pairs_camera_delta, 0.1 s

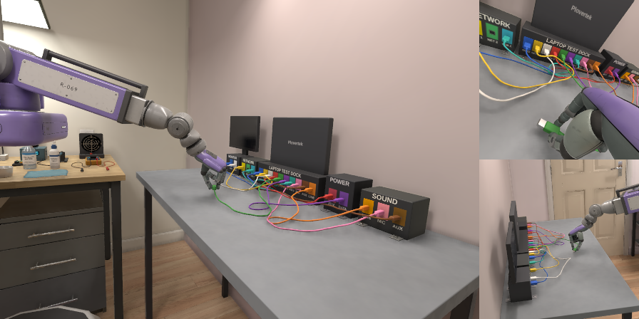R -86 88 850, -10 93 35, 99 8 7, 0, tips 15 37 122, 16 61 122, 7 32 74, -8 28 67, -17 30 58. Base. Camera 248, 5 -99 -14

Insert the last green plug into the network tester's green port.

position x=+7 y=-31 z=+35 rotation rx=-0.5 ry=+5.3 rz=+0.2 thumb thumb_x=+2 thumb_y=+14 thumb_z=-6 index index_x=+2 index_y=-12 index_z=-3 middle middle_x=+0 middle_y=+0 middle_z=-3 ring ring_x=+0 ring_y=+0 ring_z=-3 little little_x=+1 little_y=+0 little_z=+0 | base forward=+0 left=+0 turn_left=+0.0
